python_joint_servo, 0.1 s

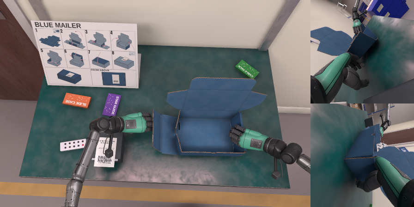R joints 52 61 -66 108 85 -24 -71, 532 -128 807, 62 12 -77, -1 99 14, 30, tips 15 24 124, 21 70 126, 4 70 125, -13 70 121, -28 72 109. L joints 54 60 -52 80 122 -61 -96, 552 266 823, 30 -23 -92, -2 97 -25, 42, tips 15 -18 124, 21 -75 125, 4 -75 125, -12 -76 121, -27 -78 109. Torso joints 217. Base. Camera 210 210 1848, 40 1 -91, 2 -100 0
right.servo_j([0.915, 1.060, -1.147, 1.884, 1.483, -0.418, -1.238])
right.gripper.move(0.030)
right.move_thumb(0.015, 0.024, 0.124)
right.move_index(0.021, 0.070, 0.126)
right.move_middle(0.004, 0.070, 0.125)
right.move_ring(-0.013, 0.070, 0.121)
right.move_little(-0.028, 0.072, 0.109)
left.servo_j([0.936, 1.045, -0.901, 1.389, 2.128, -1.063, -1.684])
left.gripper.move(0.042)
left.move_thumb(0.015, -0.018, 0.124)
left.move_index(0.021, -0.075, 0.125)
left.move_middle(0.004, -0.075, 0.125)
left.move_ring(-0.012, -0.076, 0.121)
left.move_little(-0.027, -0.078, 0.109)
torso.move(0.217)
base.move(0.000, 0.000, 0.000)

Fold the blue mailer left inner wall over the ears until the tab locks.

right.servo_j([0.885, 1.049, -1.158, 1.850, 1.494, -0.368, -1.313])
right.move_index(0.022, 0.068, 0.125)
left.servo_j([0.849, 1.053, -0.832, 1.447, 2.271, -1.031, -1.720])
torso.move(0.216)
